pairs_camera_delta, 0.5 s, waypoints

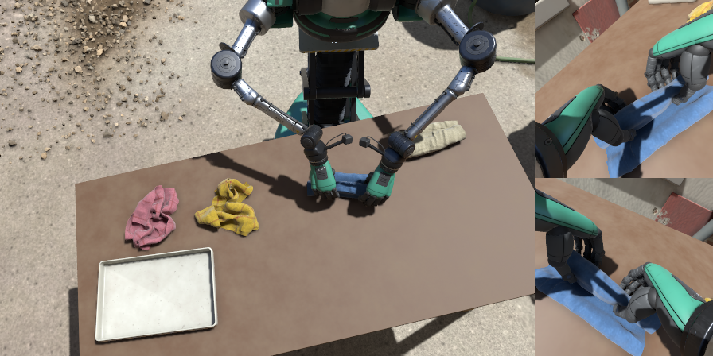R 220 34 1431, 34 32 88, 6 93 -36, 26, tips 15 21 125, 21 67 125, 4 58 127, -13 55 122, -28 54 109. L 316 46 1420, -16 28 95, 28 -91 31, 36, tips 15 -17 125, 21 -68 126, 4 -67 126, -13 -64 122, -28 -62 109. Base. Camera 2154, -7 -42 -91

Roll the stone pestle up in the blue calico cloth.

R: position x=+1 y=-6 z=+3 rotation rx=-15.3 ry=-1.0 rz=+1.7 grip=-19 thumb thumb_x=+2 thumb_y=+26 thumb_z=-7 index index_x=+0 index_y=-13 index_z=-3 middle middle_x=+1 middle_y=-9 middle_z=-4 ring ring_x=+0 ring_y=+0 ring_z=+0 little little_x=+0 little_y=+2 little_z=+0 | L: position x=+1 y=-7 z=+3 rotation rx=-15.3 ry=-1.3 rz=+1.8 grip=-15 thumb thumb_x=+1 thumb_y=-25 thumb_z=-5 index index_x=-1 index_y=+14 index_z=-4 middle middle_x=+0 middle_y=+7 middle_z=-2 ring ring_x=+0 ring_y=+4 ring_z=-1 little little_x=+0 little_y=+0 little_z=+0 | base forward=+0 left=+0 turn_left=+0.0
